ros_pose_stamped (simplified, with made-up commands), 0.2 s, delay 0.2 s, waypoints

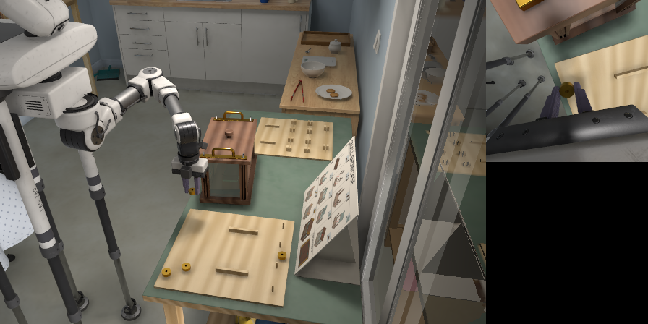R 552 70 124, 0 0 -100, 100 -5 0, 27. Base. Camera 966 -986 965, -18 82 -55, 98 21 -1
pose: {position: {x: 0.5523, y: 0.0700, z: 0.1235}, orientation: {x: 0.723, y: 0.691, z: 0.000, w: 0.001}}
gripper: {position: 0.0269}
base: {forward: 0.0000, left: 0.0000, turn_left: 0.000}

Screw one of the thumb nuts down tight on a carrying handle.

pose: {position: {x: 0.5502, y: 0.0798, z: 0.2235}, orientation: {x: 0.687, y: 0.726, z: 0.001, w: 0.002}}
gripper: {position: 0.0005}
base: {forward: 0.0001, left: 0.0002, turn_left: 0.000}
